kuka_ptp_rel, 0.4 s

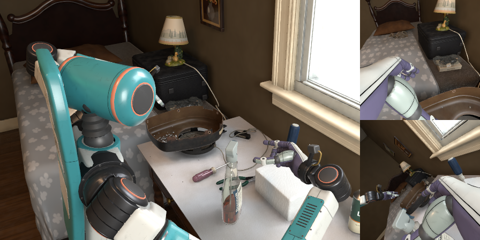R joints 53 31 -25 89 122 -78 28, 522 -59 967, -67 73 -9, 74 67 -5, 58, tips 15 -5 122, 15 99 120, 6 36 86, -8 31 78, -18 32 70. L joints 40 117 -41 130 -128 70 -33, 417 544 922, 54 5 -84, 8 -100 0, 93, tips 15 10 122, 21 -104 119, 4 -105 123, -13 -105 119, -28 -102 98. Torso joints 255. Camera -24 -808 1556, 33 82 -46, 91 -41 -7

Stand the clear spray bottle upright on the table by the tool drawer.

END
